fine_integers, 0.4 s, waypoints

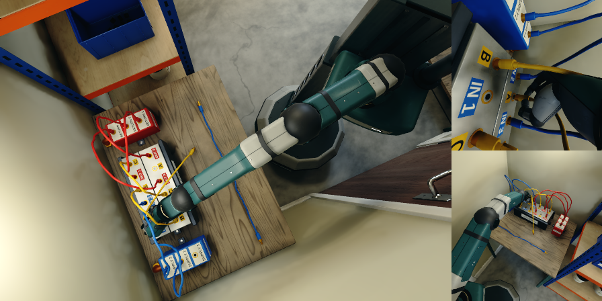R 736 -469 124, 9 -66 -74, 99 15 -1, 1, tips 16 35 107, 18 57 110, 7 45 63. Base. Camera 522 -269 1032, -11 -6 -99, -42 91 -1
73635,-46855,12440,16371,19133,-6404,121,1612,3464,10694,1814,5652,11032,660,4518,6275,0,0,0

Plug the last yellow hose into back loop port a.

73100,-46965,11426,16303,19295,-6527,0,2206,6239,8686,2537,2892,8724,660,4491,6193,-7,0,-8
